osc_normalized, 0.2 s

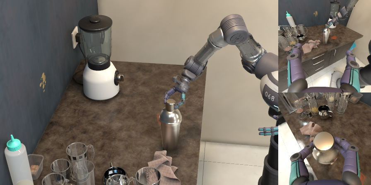R 379 -262 208, 75 15 -64, 19 -98 0, 35, tips 0 -24 95, 8 22 97, -8 22 97. L 291 122 312, 26 -92 -30, -96 -26 -4, 83, tips 0 50 96, 8 -49 97, -8 -49 97. Camera 1277 838 1249, -46 -68 -57, -81 58 -3

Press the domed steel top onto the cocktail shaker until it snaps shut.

[0.000, 0.000, 0.000, 0.000, 0.000, 0.000, 0.15, 0.000, -0.009, -0.005, 0.000, 0.010, 0.002, 0.000, 0.011, 0.001, 0.000, 0.000, 0.000, 0.000, 0.000, 0.000, -1.00, 0.000, 0.000, 0.000, 0.000, 0.000, 0.000, 0.000, 0.000, 0.000]
